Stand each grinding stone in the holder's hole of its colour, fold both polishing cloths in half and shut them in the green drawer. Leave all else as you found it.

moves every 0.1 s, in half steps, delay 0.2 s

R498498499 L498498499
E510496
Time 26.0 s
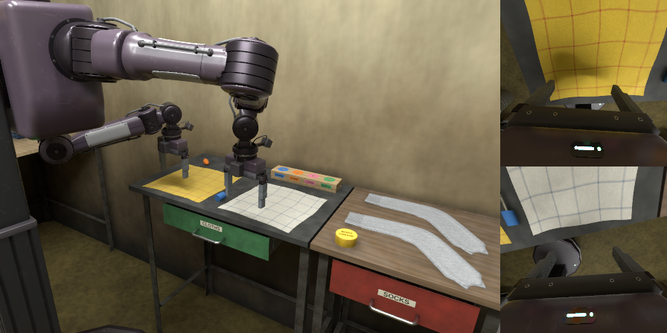C521 R497615476500600500577500437110e497517408 L433622544500600500577500437110e352586507

E535488
E566478
E588470
E591469
E572476
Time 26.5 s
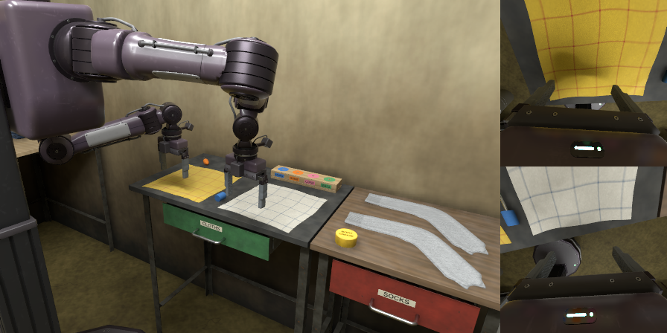C521 R497615476500600500577500437110e497517408 L433622544500600500577500437110e352586507

hold
L497500500
hold
hold
hold
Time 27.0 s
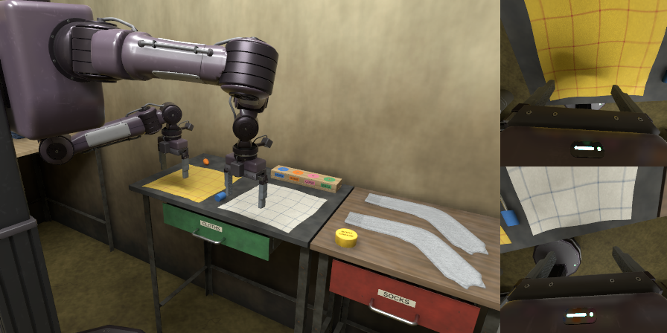C521 R497615476500600500577500437110e497517408 L433622544500600500577500437110e352586507

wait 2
R497494500 L497494500
R497482500e501486504 L497482500e503484500
R497466500e501468504 L497466500e503466500
R496454501e501458504 L497456500e504458502
R496448498e501458502 L497450500e505458503
R497452500e501460502 L497452500e505458503
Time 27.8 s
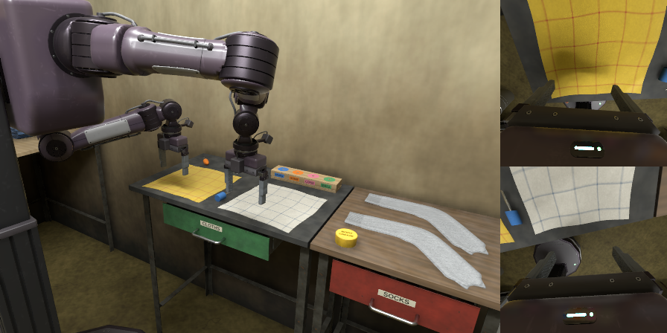C521 R497611476500600500577500437110e497514408 L433618544500600500577500437110e352583507

R497458500e501460504 L497456500e504458502
R497466500e502462506 L497464500e503460500
R497476500e502470506 L497478500e500464500
hold
R497498500
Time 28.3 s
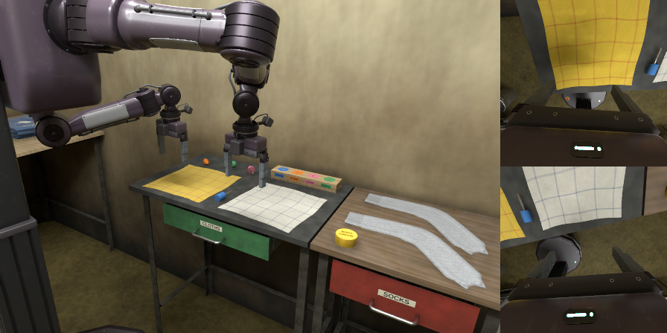C521 R497598476500600500577500437110e497502408 L433605544500600500577500437110e353571507

hold
hold
hold
B501498500
B504493502
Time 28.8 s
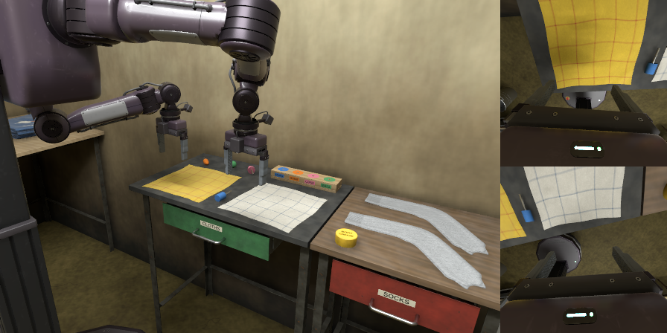C521 R497598476500600500577500437110e497501408 L433605544500600500577500437110e352569507

B509484504
B515474506
B519466508
B523460510
B527454511
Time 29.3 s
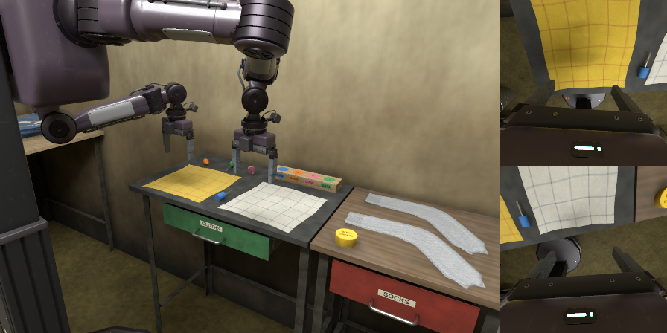C521 R505597476500600500578500438110e505501408 L440605544500600500578500438110e359569505

B529450512
B530447512
B531445513
B532445513
B531447513
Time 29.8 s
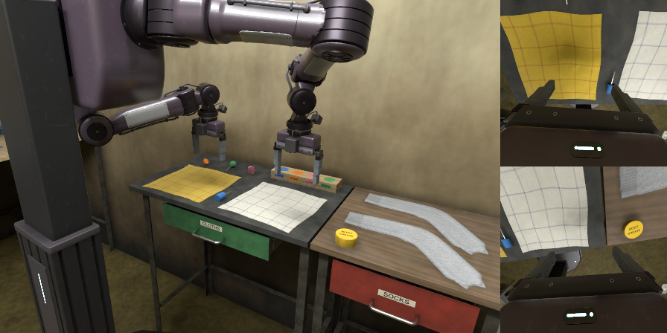C521 R536598477500600500581500441110e537501409 L468605541500600500581500441110e386569500

B529450512
B526454511
B523460509
B519467508
B515474506
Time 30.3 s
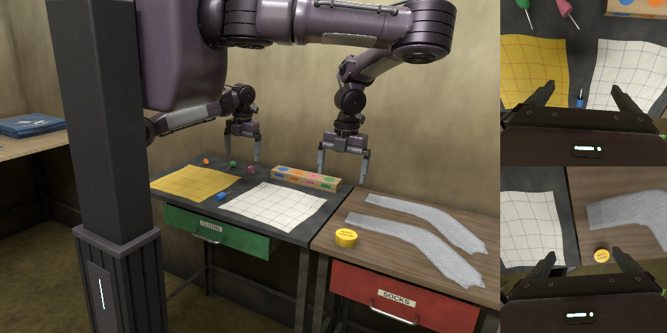C521 R564598480499600500583500445110e571500412 L494605541500600500583500445110e417569495

B510482504
B505491502
hold
hold
hold
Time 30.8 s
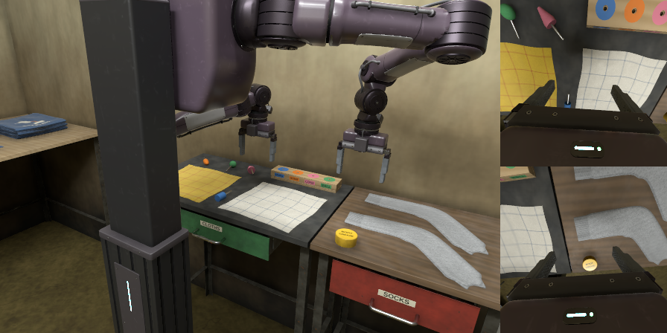C521 R578598481499600500584500446110e587500414 L506605541499600500585500447110e430569494

hold
hold
L497496499505490490493
R497498499 L491492501512482478486
L484492505515480476500
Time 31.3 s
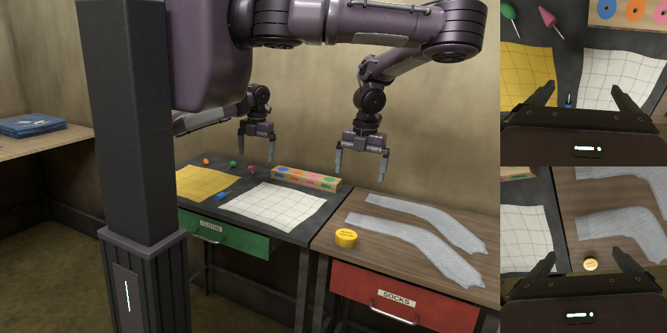C521 R578598481500600500584500446110e586500414 L506605541501600500585499448110e430569494

L483496511516478477481
L485500517520478480500
L485502524522478483494
L482504528520476487500
R497498499 L480506532521474489493
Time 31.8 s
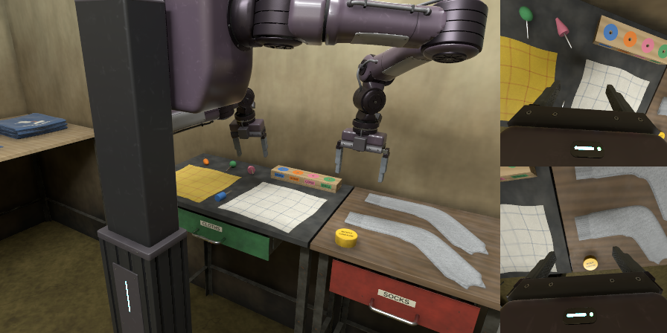C521 R577597481500600500584500446110e587500414 L503604544519596519593488465083e416570491

L476508540522474493500
L471512547519472500493
L469516558515470505500
L466522565511470510493
L465526571501474516500
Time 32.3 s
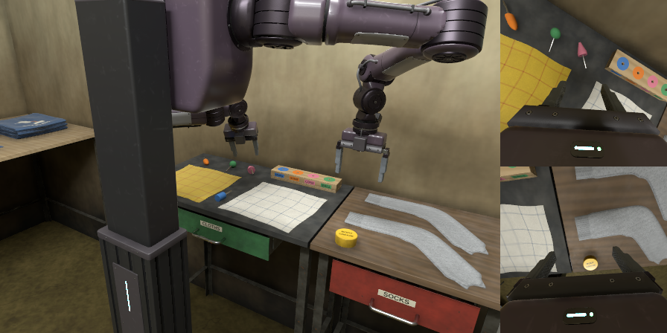C521 R577597481500600500584500447110e587500414 L496607556516589542599488488069e401565509

L464526576491478520493
L467526571481486519500
L469526563473496517493
L474526552470506512500
L481522544470512510500
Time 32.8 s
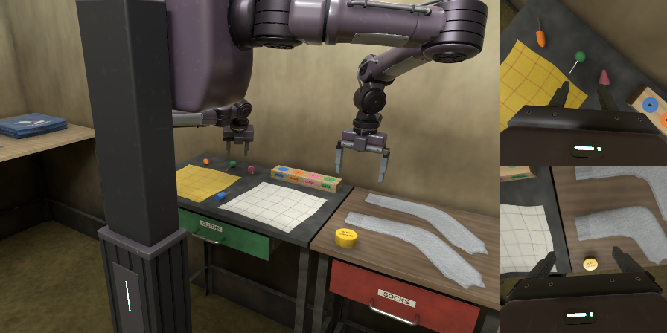C521 R578597481500600500584500446110e587500414 L487614576493593537600505507048e409565514

L483518537471516507500
L487514532472518504500
L489514524473522503500
L493512519477526501500
L494510516477526498500
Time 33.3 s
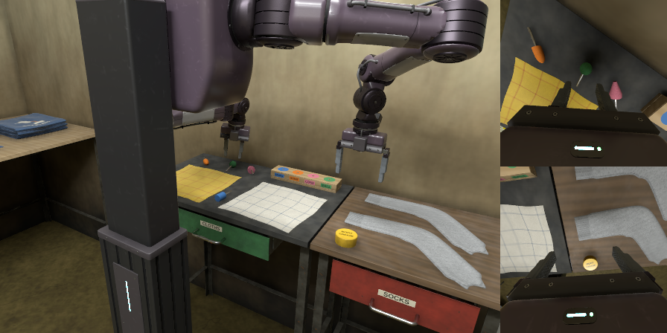C521 R578597482500600500584500446110e587500414 L483620587489599510599512491048e426565513

L495508515479526497500
L496506512481528496500
L498506508482528495500
L499504506488524496500
L498502504491518497500
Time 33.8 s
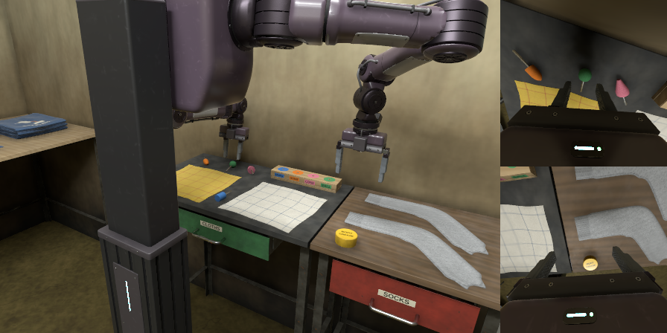C521 R578597482500600500584500446110e587500414 L482623591492599492593505463048e436560519

L497500502494510499500
L497500499497504499500
hold
L497498499
hold
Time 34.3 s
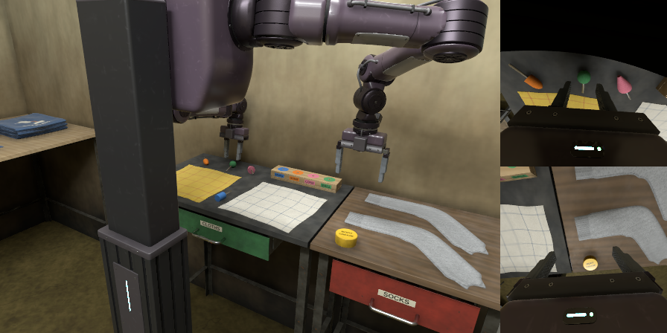C521 R578597481500600500584500446110e587500414 L483624592492599486588500452048e439558523

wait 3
L494498499
L493498497
L493498497
hold
L497498499
hold
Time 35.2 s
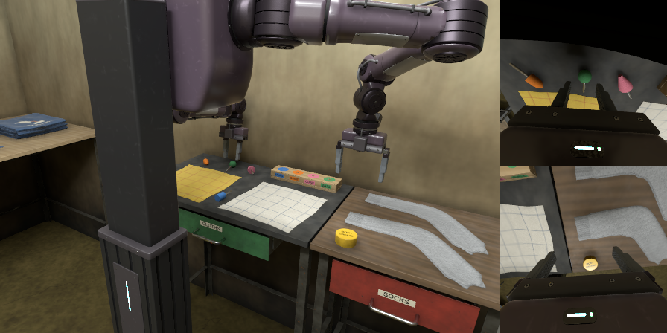C521 R578597481500600500584500446110e587500414 L482624592492599486588500452048e439558523

L498506501
L502528503
L504540502
L501536502500498500500
L498524501
L497512499
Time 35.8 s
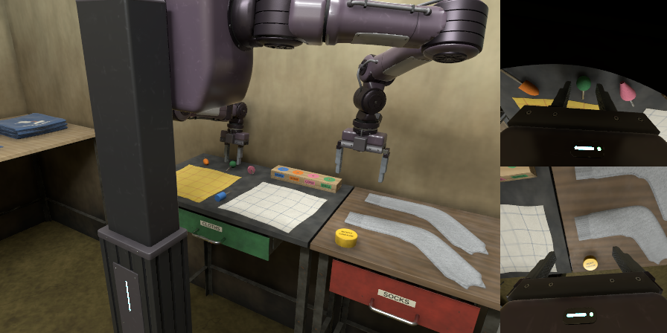C521 R578597481500600500584500446110e587500414 L483630592492599486588500452048e440556525

L498506497
hold
hold
L497498499502500499460
L497498499502500499460
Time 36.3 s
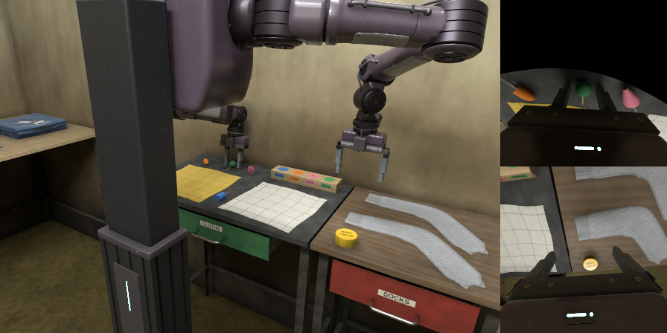C521 R578597481500600500584500446110e587500414 L483633592492599486588500453048e440555526

L496498498500500500460
hold
L499498498499500498464
hold
L497498499500500500500
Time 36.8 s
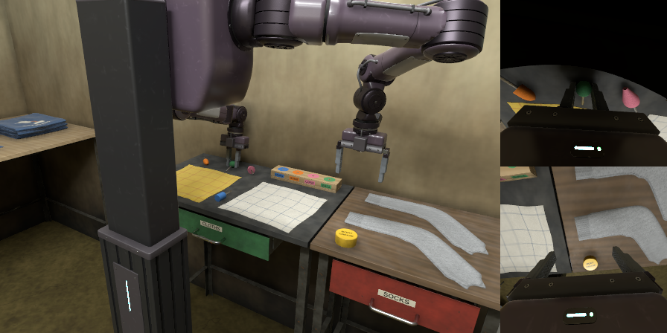C521 R578597481500600500584500446110e587500414 L483633592492599486588500453028e440556526

hold
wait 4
L496474486508506495500
L499450472518514488500
L509446463523518485500
L526452459525520484500
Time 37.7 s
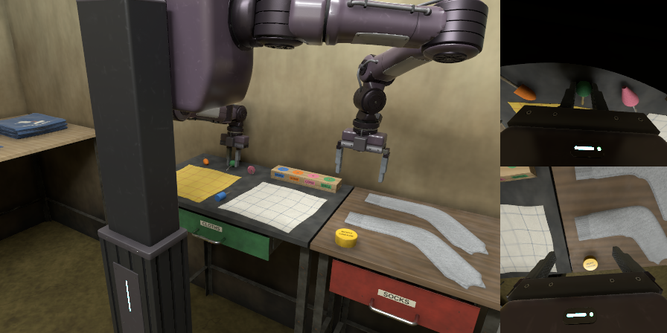C521 R578597482500600500584500446110e587500414 L483631592494599489587500451028e438558523

L545458456524520482500
L559462452523520480500
L572462449525520479500
L579464446524520478500
L586466444521518477500
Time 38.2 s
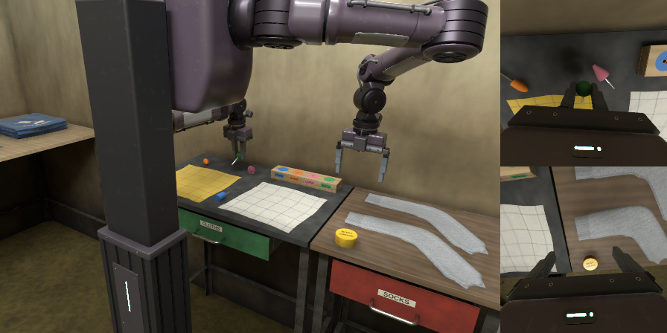C521 R578597481500600500584500446110e587500414 L493618580510599512577500436028e429567504

L590470444521518477500
L594472446519518478500
L594476446518518476500
L596478450518518476500
L598480449517520475500e512492530
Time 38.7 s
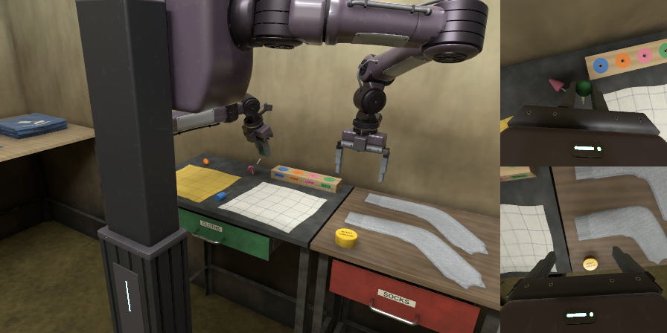C521 R578597481500600500584500446110e587500414 L515610567531591528566501425028e423569502

L599484450516520473500
L598488453516520473500
L597492454515520471500
L593496459514520470500
L583500466514520470500
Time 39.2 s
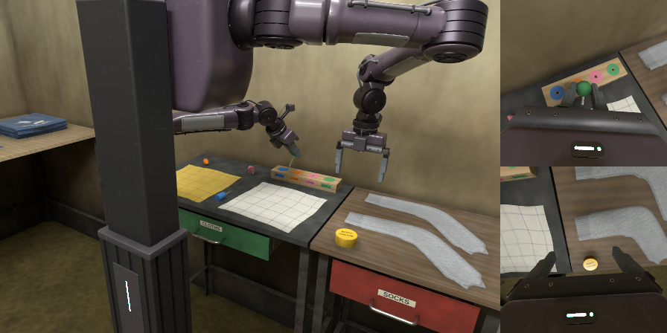C521 R578597481500600500584500447110e587500414 L546605552558574534550501413028e426567508

L572504472512520471500
L560514482511520469500
L547518488508520468500
L528518496505516475500
L513514501505510482500
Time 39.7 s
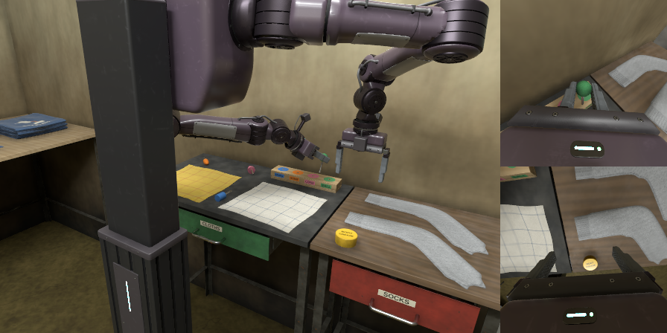C521 R578597481500600500584500446110e587500414 L569607543582550528532501405028e436565509

L504508502502506489500
L500502500501504494500
L498500501
hold
hold
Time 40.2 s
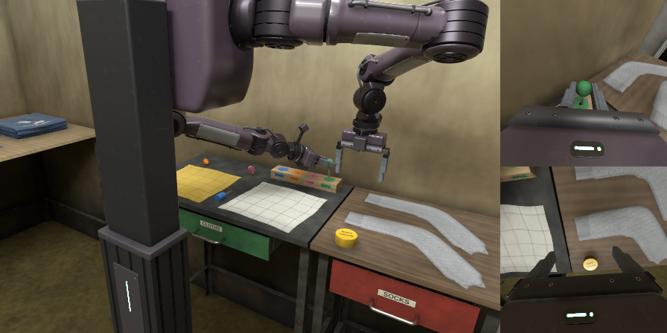C521 R578597482500600500584500447110e587500414 L574611543591536522523501403028e439564510

hold
L498498501
L502500503
L503502505
L502504506
L500506504
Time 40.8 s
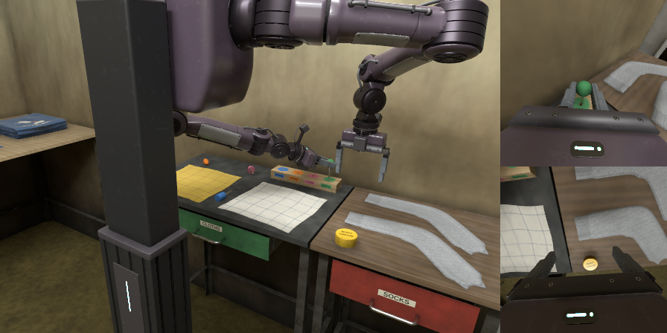C521 R578597481500600500584500446110e587500414 L574611544591536522523501403028e440563510

L498508501
L497508499
L496508498
L496508498
L497510499
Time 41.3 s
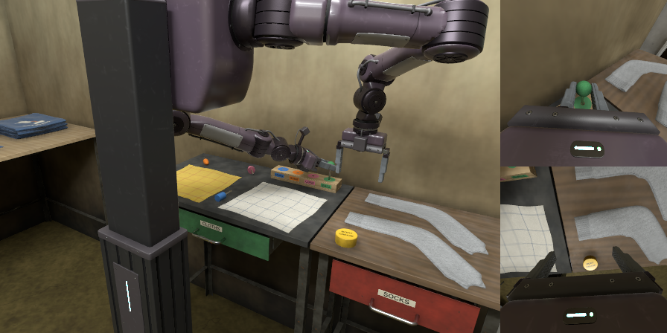C521 R578597481500600500584500446110e587500414 L575614545591536522523501403028e442562510

L497510499
L497508499
L496508500
L497508499
L497510499
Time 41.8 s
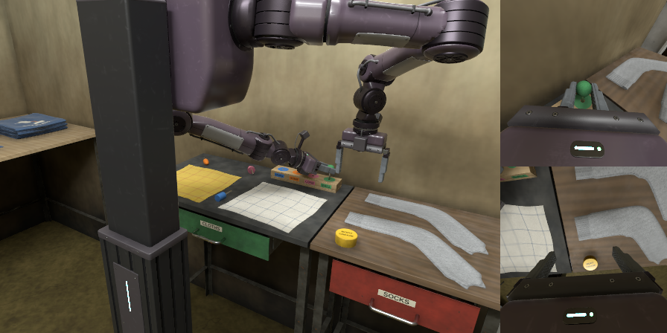C521 R578597481500600500584500446110e587500414 L575617544591536522523501403028e444562510

L497506499
hold
hold
L494498499500500500513
hold
L497498499
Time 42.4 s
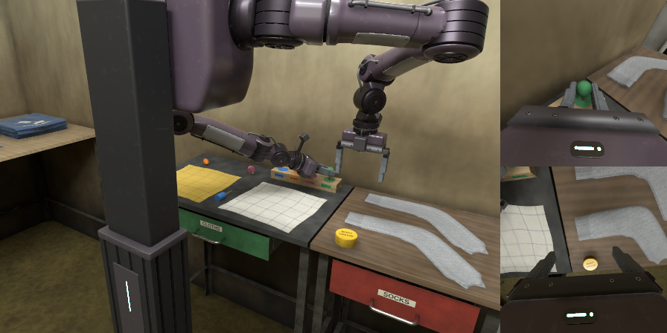C521 R578597481500600500584500446110e587500414 L575619544591536522523501403028e445561510

hold
L497498499
hold
hold
hold
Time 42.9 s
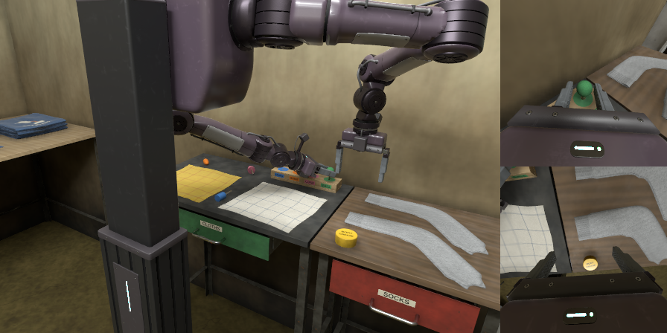C521 R578597481500600500584500447110e587500414 L575619545591536522523501403041e445561510

hold
hold
L464474492
L432452487500498500500
L439458506494490506500
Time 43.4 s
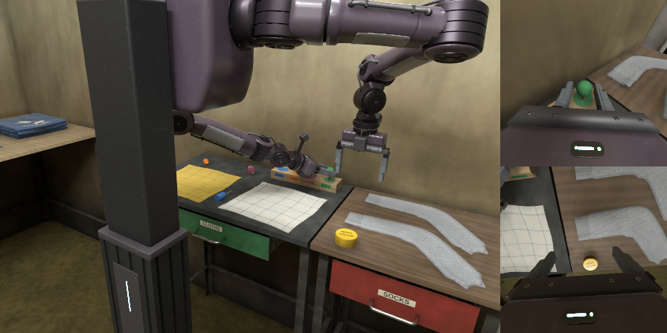C521 R578597481500600500584500447110e587500414 L574618544591536522523501403041e445561510

L469474532489480512505
L480486546486474516500
L477492549485472517509e505498504
L465492549483474518500
L456492550482474516505
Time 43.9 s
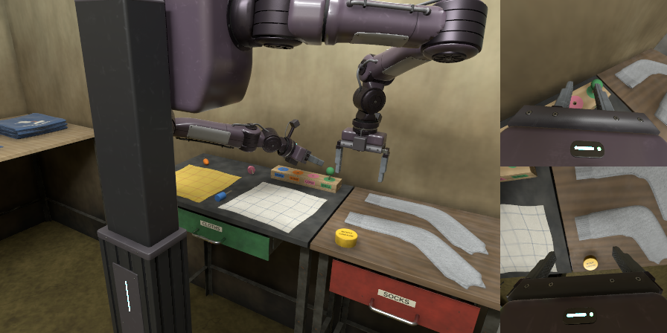C521 R578597481500600500584500446110e587500414 L562611550582547532538496408043e432566508

L449496550482474516500
L445498548482474516505
L440502546481474515500
L436504544480474513504
L432504542480474513500
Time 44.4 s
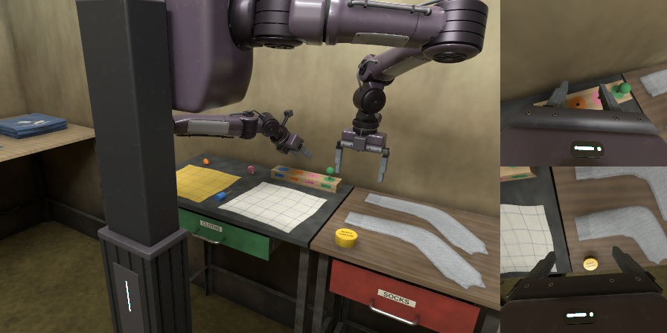C521 R577597481500600500585500447110e587500414 L550610564564565540561488422059e430566509

L430506538480474513505
L429508534478476514500
L428508532478476514505
L429510530477476512500
L428514528476476511505
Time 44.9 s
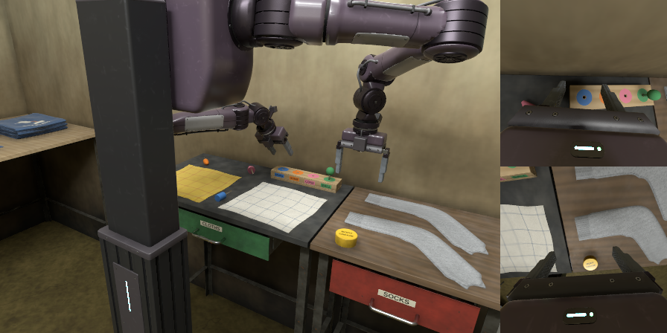C521 R578597481500600500584500446110e587500414 L531612575545581539580483442073e428567507

L429512522476476511500
L431512519476478511504
L436512515474478512500
L439514513474478512504
L444514510473480510500
